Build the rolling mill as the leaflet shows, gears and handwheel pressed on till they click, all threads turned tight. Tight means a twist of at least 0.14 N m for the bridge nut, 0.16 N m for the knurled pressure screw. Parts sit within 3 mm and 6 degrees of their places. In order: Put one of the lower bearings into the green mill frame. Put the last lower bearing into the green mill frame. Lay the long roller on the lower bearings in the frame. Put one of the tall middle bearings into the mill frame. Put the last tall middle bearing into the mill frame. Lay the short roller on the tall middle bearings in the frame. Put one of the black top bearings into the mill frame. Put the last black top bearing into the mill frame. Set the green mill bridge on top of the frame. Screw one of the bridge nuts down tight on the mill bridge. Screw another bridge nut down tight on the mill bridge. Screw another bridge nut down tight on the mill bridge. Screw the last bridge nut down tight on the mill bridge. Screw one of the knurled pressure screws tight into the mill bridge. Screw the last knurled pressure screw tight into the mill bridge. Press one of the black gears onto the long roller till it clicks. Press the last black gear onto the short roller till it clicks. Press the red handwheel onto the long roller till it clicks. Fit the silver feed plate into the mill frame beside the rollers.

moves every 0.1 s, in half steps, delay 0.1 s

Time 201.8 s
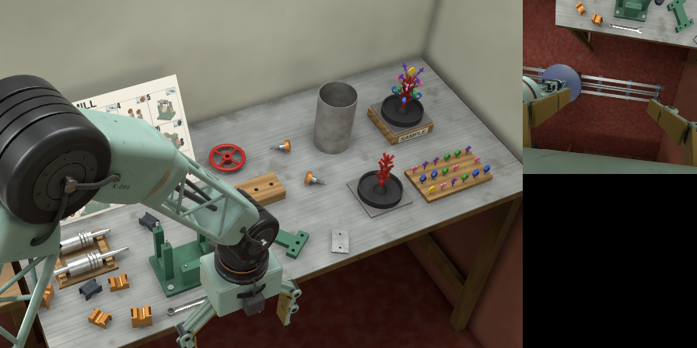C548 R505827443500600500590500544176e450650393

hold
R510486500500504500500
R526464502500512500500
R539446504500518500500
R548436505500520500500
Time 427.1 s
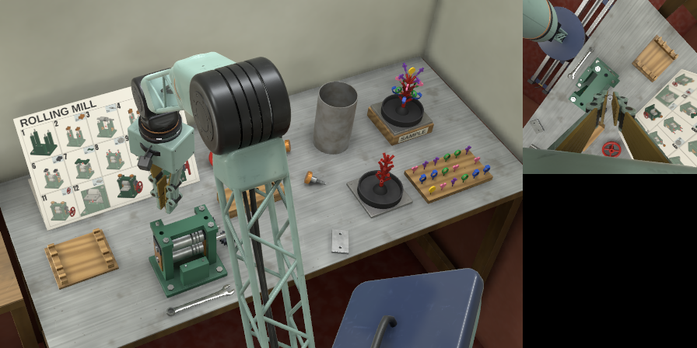C548 R461852544501600501412500547012e502695459

R482524478497472502500
R491530491498488501500
R497520500
hold
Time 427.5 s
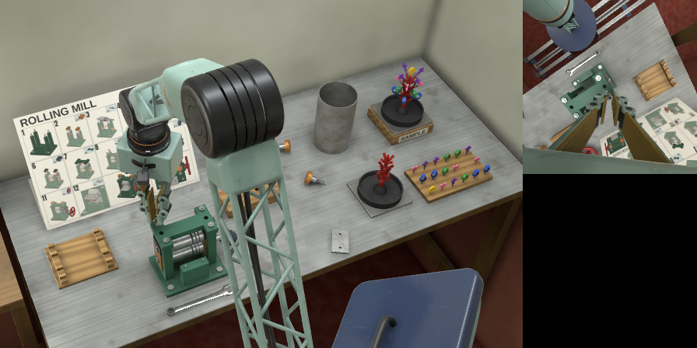C548 R456856539500600500403500525012e499695459

hold
hold
R502504499
R502508499
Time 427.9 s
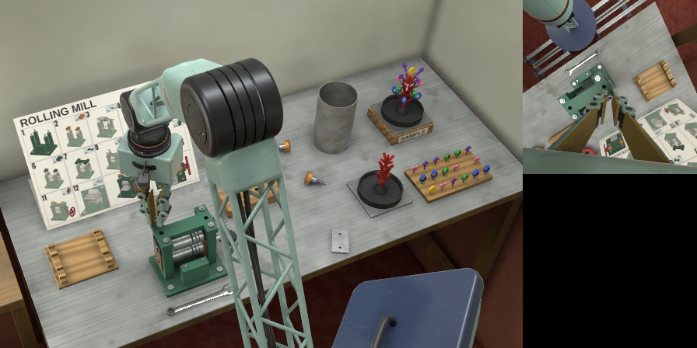C548 R456856539500600500403500525012e499696459

R502510499
R500508500
R500506500
R500506500
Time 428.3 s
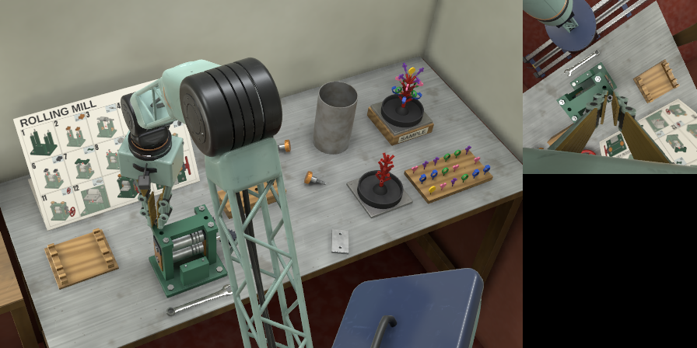C548 R457858539500600500403500525012e499696460

R498504501
hold
hold
R498504501500532500500
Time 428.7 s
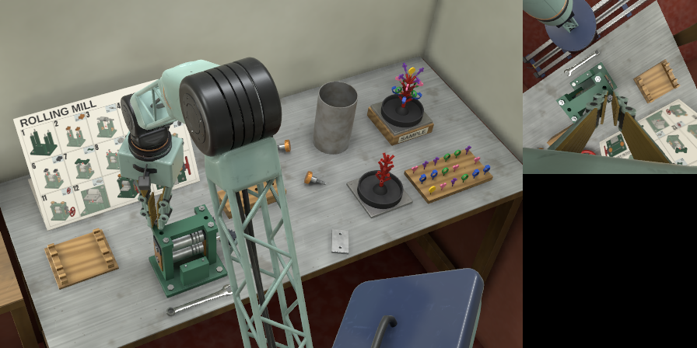C548 R457858538500600500403500525012e499696460

R498504501500566500500
R498504501500580500500
R498504501500580500500
R498504501500580500500
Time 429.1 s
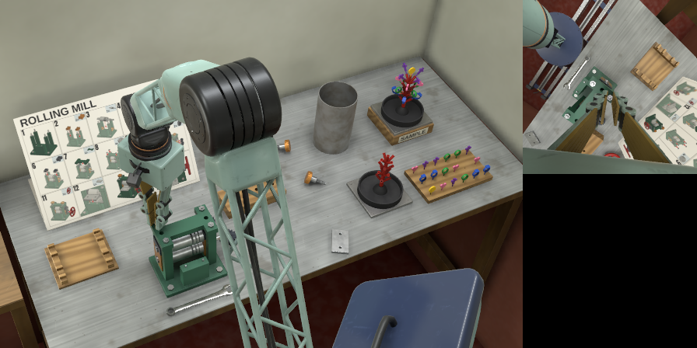C548 R457858538500600500420500560012e499696460

R498504501500580500500
R498504501500580500500
R498504501500580500500
R498504501500582500500
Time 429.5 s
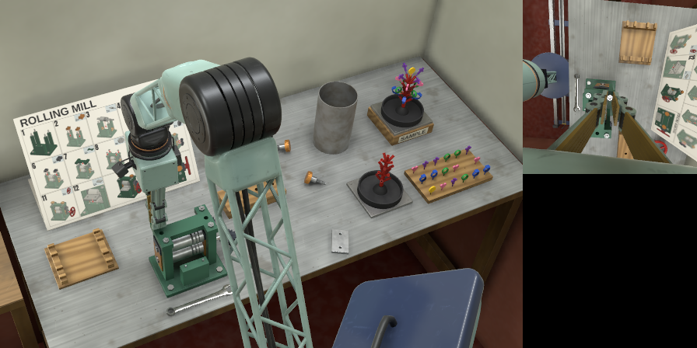C548 R457859538500600500469500595012e499696460

R498504501500580500500
R498504501500580500500
R498504501500580500500
R498504501501580502500
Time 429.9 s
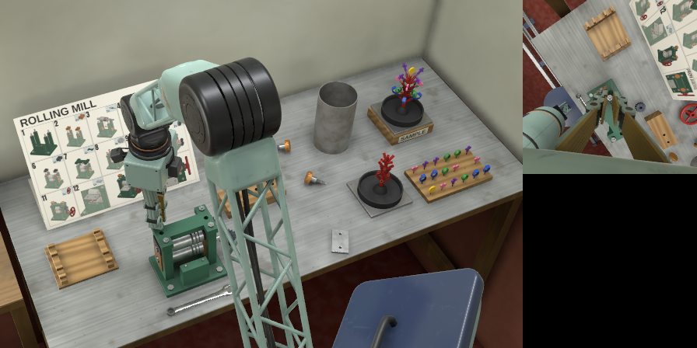C548 R457859538500600500529500596012e498696460

R498504501501580502500
R498504501500582500500
R498504501498580501500
R500504503501580502500
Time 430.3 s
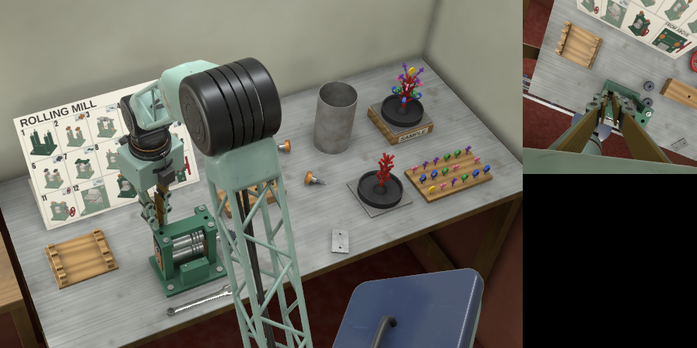C548 R457859538501600500579499562012e498696460

R498504501501580502500
R498504501500580500500
R498504501500580500500
R498502501500580500500
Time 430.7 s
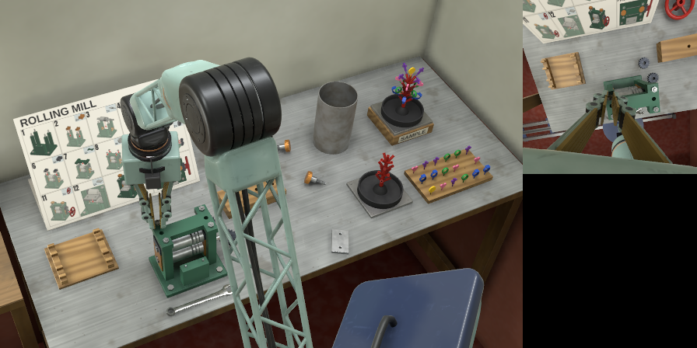C548 R457859538500600500600500506012e498696460

R500502503501580502500
R500502503501580502500
R498502501500580500500
R498502501500580500500
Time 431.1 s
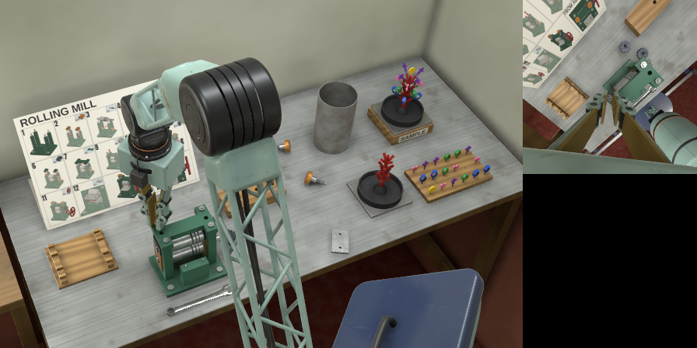C548 R457859538500600500585500448012e498696460

R498502501501580502500
R500502503501580502500
R500502503500580500500
R498502501500580500500
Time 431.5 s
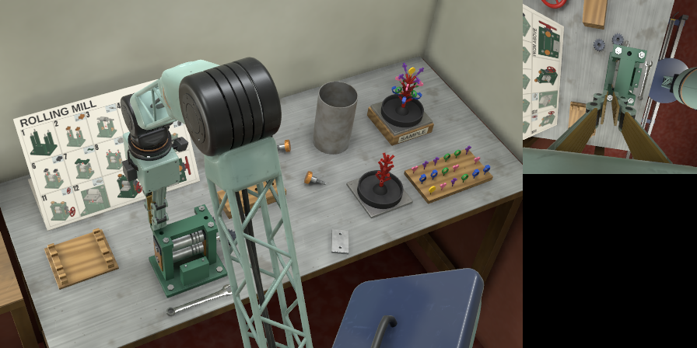C548 R457859538500600500540500408012e498696460

R498502501501580502500
R498502501501580502500
R498502501500580500500
R498502501500580500500
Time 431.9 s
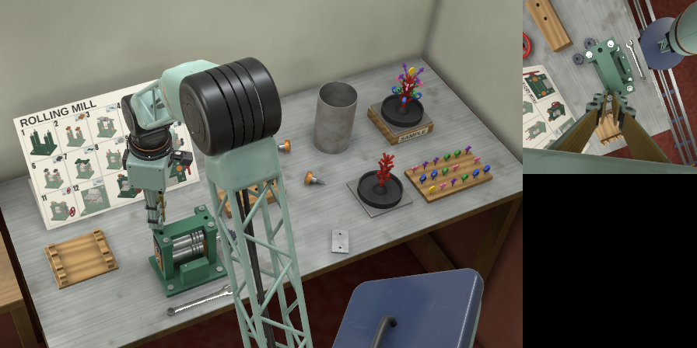C548 R457859538500600500480500402012e499696460

R498502501500580500500
R498502501500576500510
R498502501500548500509
R500502500
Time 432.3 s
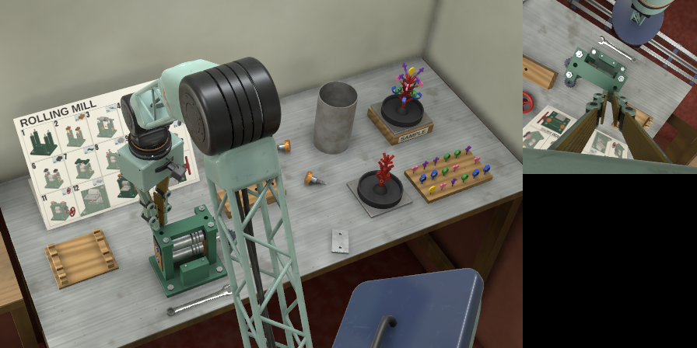C548 R457859539500600500428500430013e498696461

R500500500501502502500
R500500500501498502500
R500498500500486500500
R500498500500468500500
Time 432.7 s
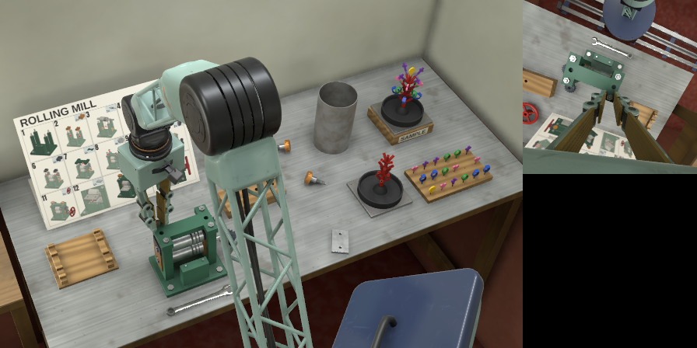C548 R457859539499600500423500436021e499696460

R500498500500448500500
R501500502502430499500
R500502500502422499500
R500500497500422500500
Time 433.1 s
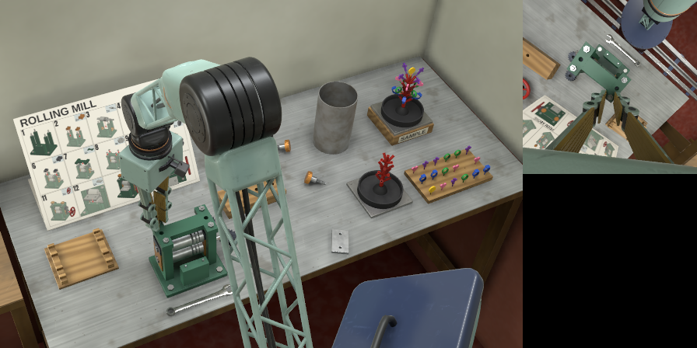C548 R457859539500600500452500412021e499696460

R500500500500422500500
R501500502500422500500
R500500500500422500500
R500500500500422500500
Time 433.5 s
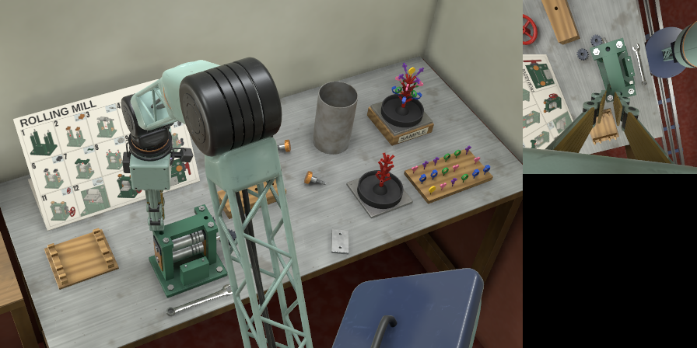C548 R457859539500600500510500401021e499696460

R500500500500422500500
R500500500499422498500
R500500500499422498500
R500500500500422500500
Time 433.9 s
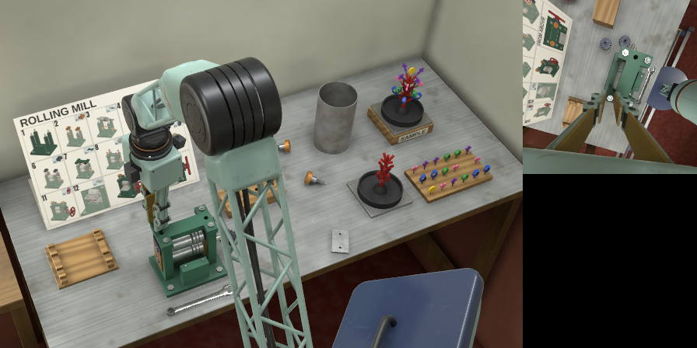C548 R457859539500600500565500424021e499696460

R500500500500422500500
R500500500500422500500
R500500500500422500500
R500500500500422500500
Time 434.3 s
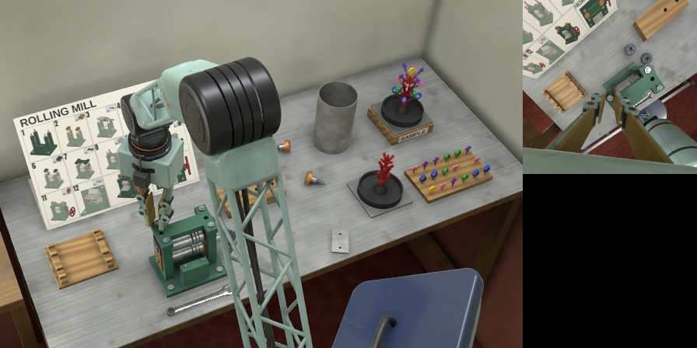C548 R457859539500600500597500474021e498696460

R500500500500422500500
R500500500500422500500
R500500500500422500500
R500500500500420500500
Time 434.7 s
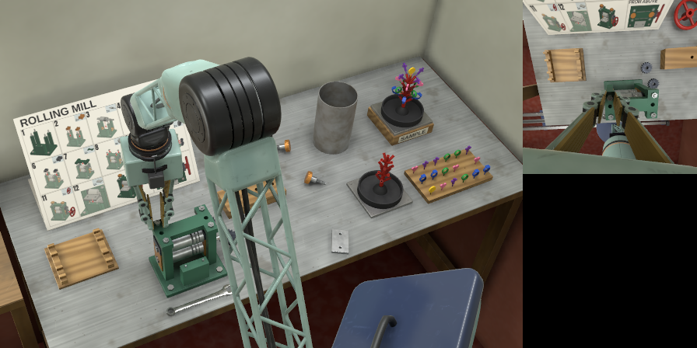C548 R457859539500600500594500533021e498696460

R500500500500422500500
R500500500500422500500
R500500500500422500500
R500500500500422500500
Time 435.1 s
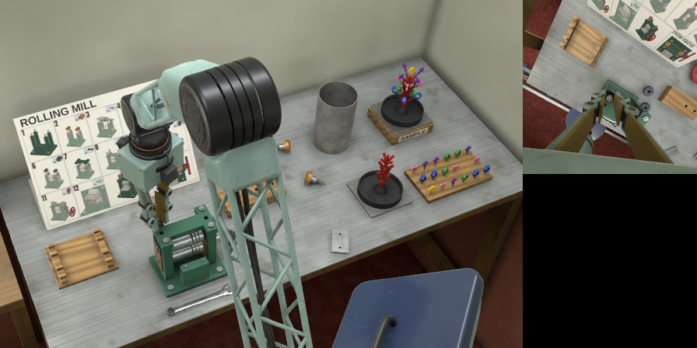C548 R457859539500600500559500581021e498696460

R500500500500422500500
R500500500500422500500
R500500500500422500500
R500500500500422500500
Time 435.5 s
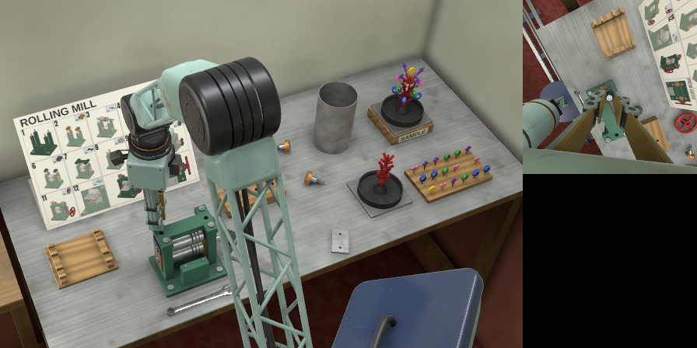C548 R457859539500600500502500600021e498696460

R500500500500422500500
R500500500500422500500
R500500500500422500500
R500500500500422500500
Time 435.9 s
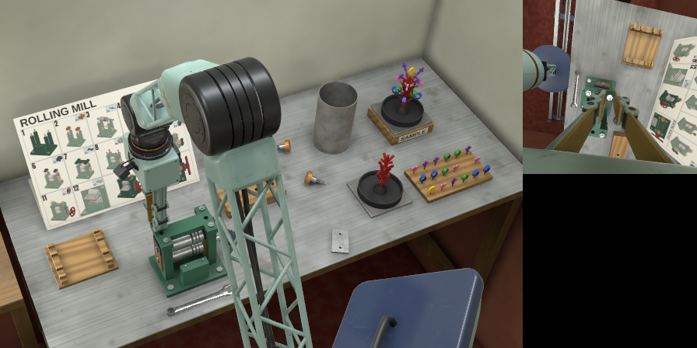C548 R457859539500600500445500584021e498696460

R500500500500422500500
R500500500500428500500
R500500500500458500500
R500500500
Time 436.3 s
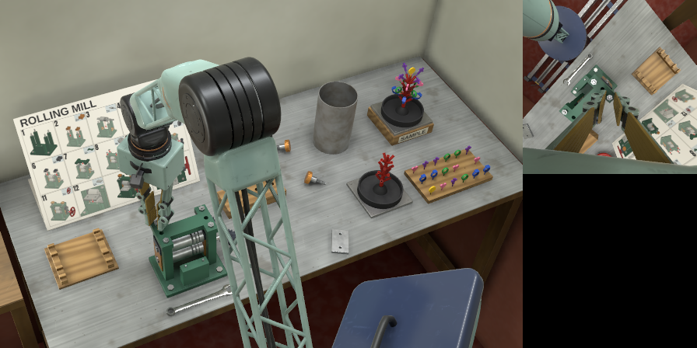C548 R457859539500600500408500540021e498696460

hold
R500500500500500500487
R500500500
hold
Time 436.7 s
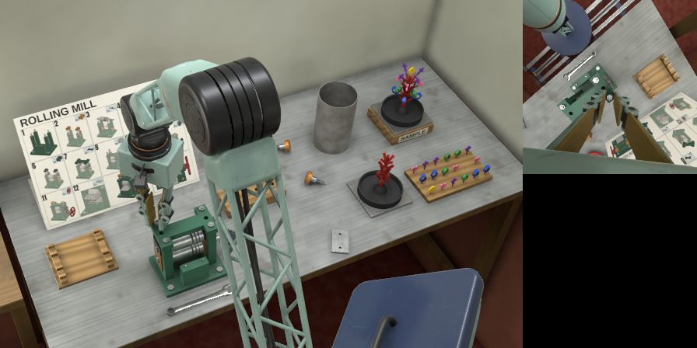C548 R457859539500600500406500534021e498696460

hold
hold
hold
hold
hold
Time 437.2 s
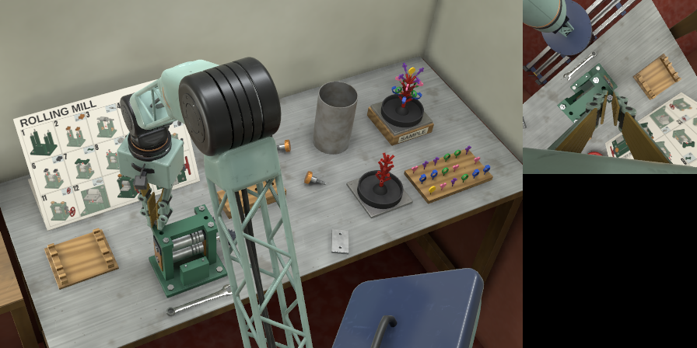C548 R457859539500600500406500534012e498696460

R498500501501534502500
R498500501501570502500
R498500501500582500500
R498500501500582500500
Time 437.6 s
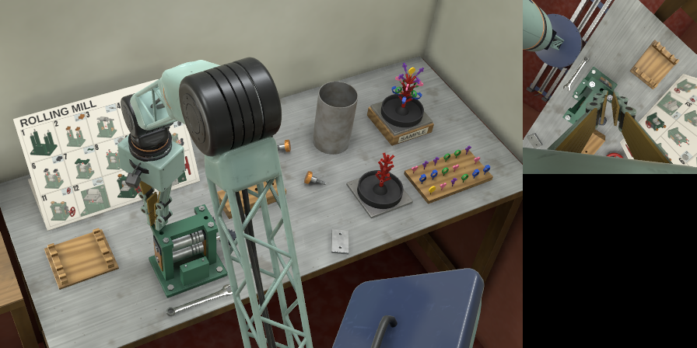C548 R457859539500600500423500563012e498696460

R498500501501582502500
R498500501501582502500
R498500501500582500500
R498500501500582500500
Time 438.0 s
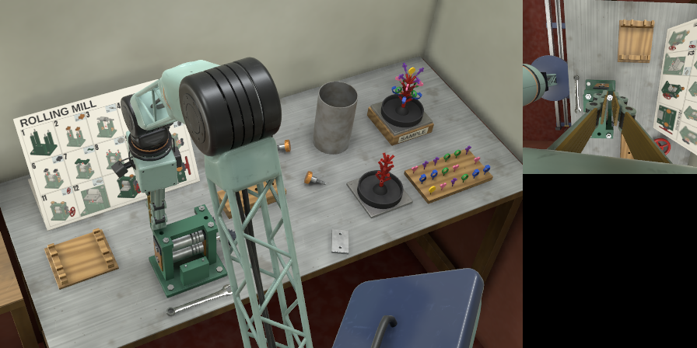C548 R457859539500600500473500596012e498696460

R498500501501582502500
R498500501501582502500
R498500501500582500500
R498500501500582500500
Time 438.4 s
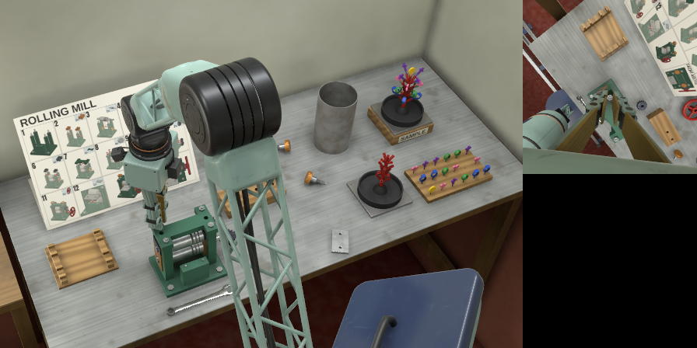C548 R457859538500600500534500594012e498696460

R498500501501582502500
R500500503501580502500
R500500503501582502500
R500500503500582500500
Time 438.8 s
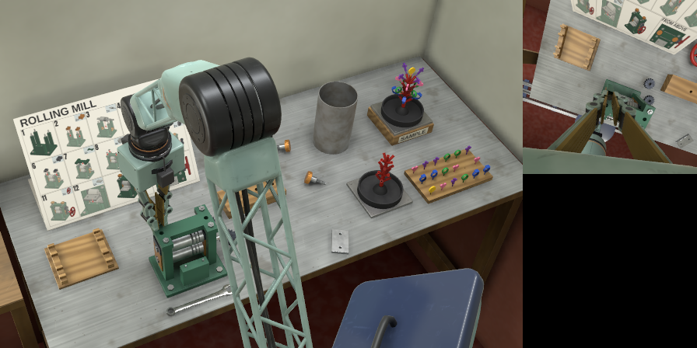C548 R457859538500600500582500557012e498696460

R500500503500582500500
R500500503501582502500
R500500503501582502500
R500500503500582500500
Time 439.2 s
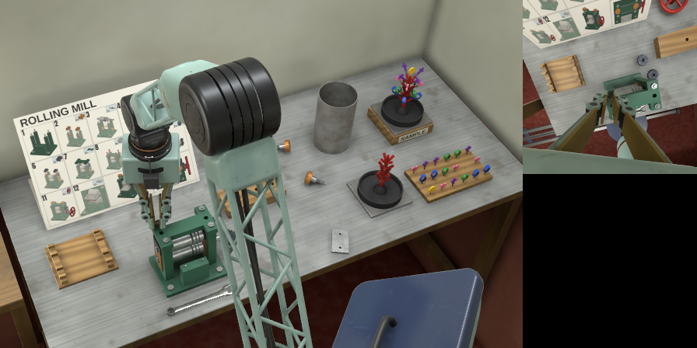C548 R457859538500600500600500498012e498696460

R500500503500582500500
R500498503503582500500
R500498503503582500500
R500498503500582500500
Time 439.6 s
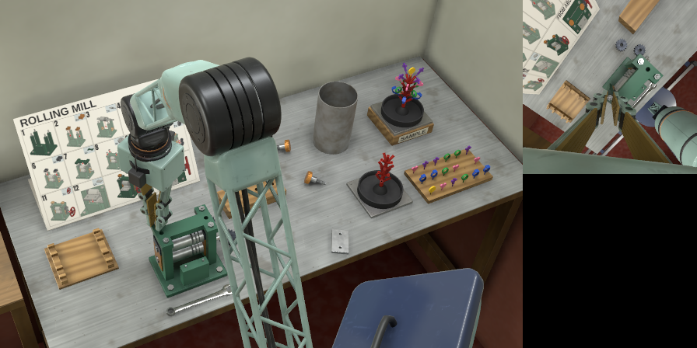C548 R457859538500600500580500440012e498696460

R500498503500582500500
R500498503501582502500
R500498503501582502500
R501498502500582500500
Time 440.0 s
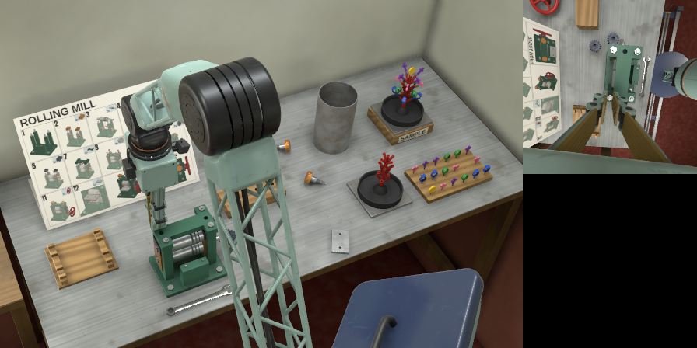C548 R457859538500600500531500405012e498696460

R500498503500582500500
R501498502502582499500
R501498502500582500500
R501498502500580500500
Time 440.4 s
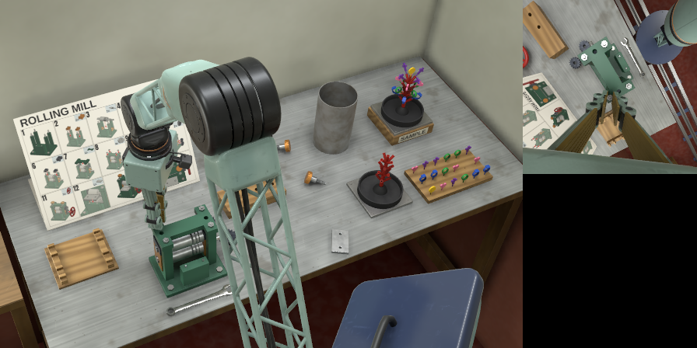C548 R457859539500600500469500405012e498696460

R501498502500580500500
R500498500502570499510
R500498500502540499509
R500498500500512500500
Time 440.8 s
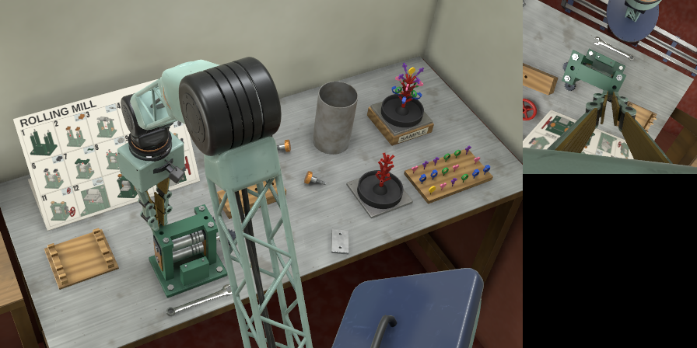C548 R457859539500600500424500435012e498696460

hold
R500500500500494500500
R500502500500480500500
R500502500500462500500
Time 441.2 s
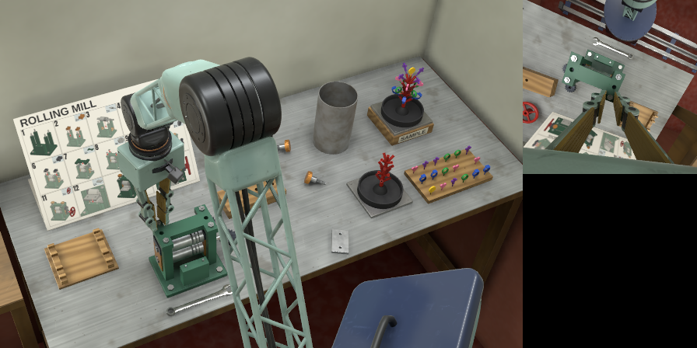C548 R457859539500600500425500433021e499696460

R500502500500442500500
R500500500500428500500
R500500500500422500500
R500500500500422500500
